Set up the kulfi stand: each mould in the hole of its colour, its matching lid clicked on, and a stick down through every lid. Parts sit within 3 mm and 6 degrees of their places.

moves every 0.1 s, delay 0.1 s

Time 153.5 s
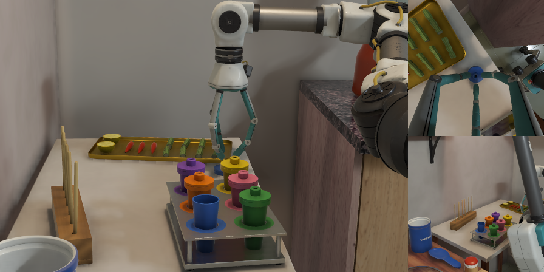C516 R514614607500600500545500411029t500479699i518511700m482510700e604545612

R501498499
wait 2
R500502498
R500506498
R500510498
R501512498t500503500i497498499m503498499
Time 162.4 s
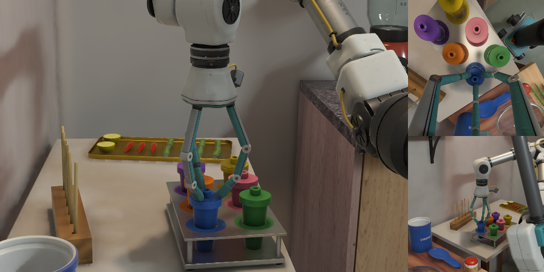C516 R502597502500600500545500411028t500479699i518510699m482509699e542505580

hold
R500495499
R498489499t500502500i498498500m502500500
R486480497501499500500t500505500i496497500m504498500
R474474496501498501500e486503494
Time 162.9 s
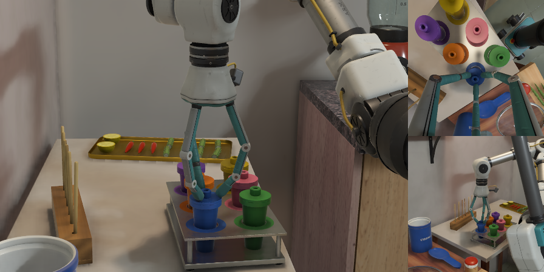C516 R502596502500600500545500411028t500479699i517510699m482510699e543504580

R458474494501498501500t500502499i497498499m503498499e475507490
R447476493501497502500t500506498i491495497m508495497e467512487
R441478492502497502500t500501500i498499500m501499500e464511482
R439479492502497503500t500505499i495497499m505497499e463513479
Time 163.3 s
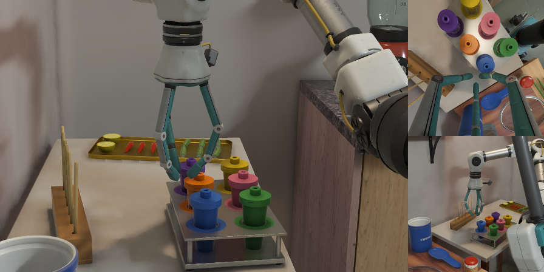C516 R489588501499600501547501412016t500485698i512506698m488507698e536505576

R439480491502497503500t500497501i505503502m496502502e462514477
R440482492502497503500t500498501e462517477
R444484492502497503500e466514475
R451488494e473511476
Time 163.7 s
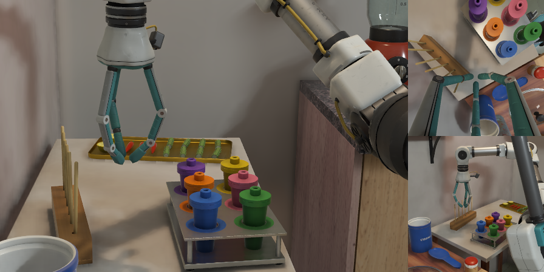C516 R468581499497600503551504414015t500485699i512507699m488507699e523509569

R464494495501498502500e480509482
R476499496501499502500e485509489
R489501498
hold
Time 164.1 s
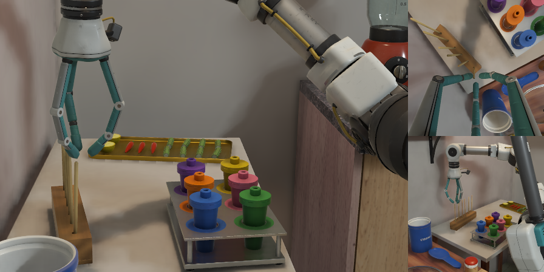C516 R453579498495600504553506415018t500485700i513508700m487507699e516512562

hold
R501499499
hold
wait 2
R502504499
